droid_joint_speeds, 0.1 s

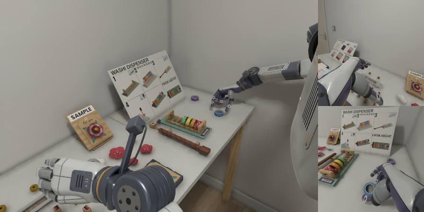R joints -36 59 21 71 129 -48 -39, 360 -577 46, 15 58 -80, 97 -23 2, 40, tips 15 8 124, 16 84 125, 6 43 74, -10 40 66, -21 39 60. L joints 2 23 -14 132 -4 -58 77, 540 170 254, 61 -50 -61, -77 -56 -30, 96, tips 15 12 123, 21 -106 124, 4 -106 125, -13 -107 122, -28 -104 102. Torso joints 760. Base. Camera 221 396 597, 39 -78 -50, -90 -43 -3

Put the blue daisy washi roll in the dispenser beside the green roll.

[0.02, -0.02, -0.01, -0.02, -0.01, -0.01, -0.02, 0.57, 0.000, 0.000, 0.000, 0.000, 0.000, 0.000, 0.000, 0.000, 0.000, 0.000, 0.000, 0.000, 0.000, 0.000, 0.000, 0.00, 0.00, 0.00, 0.00, 0.00, 0.00, 0.00, 0.00, 0.000, 0.000, 0.000, 0.000, 0.000, 0.000, 0.000, 0.000, 0.000, 0.000, 0.000, 0.000, 0.000, 0.000, 0.000, 0.000, 0.000, 0.000, 0.00]
